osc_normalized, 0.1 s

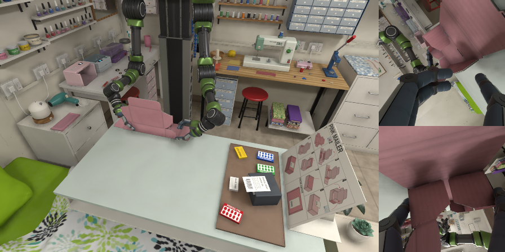R 565 -73 349, -5 75 -66, -98 7 16, 126, tips 0 -60 149, 12 89 139, -12 93 137. L 612 206 396, -35 -89 -31, 66 0 -75, 43, tips 0 68 146, 12 8 133, -12 9 133. Base. Camera 1513 447 1156, -76 -15 -63, -21 98 2

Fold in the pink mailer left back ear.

[0.000, 0.000, 0.000, 0.000, 0.000, 0.000, -0.88, 0.000, 0.000, 0.000, 0.000, 0.000, 0.000, 0.000, 0.000, 0.000, 0.000, 0.000, 0.000, 0.000, 0.000, 0.000, 0.32, 0.000, 0.000, 0.000, 0.000, 0.000, 0.000, 0.000, 0.000, 0.000, 0.000, 0.000, 0.000]
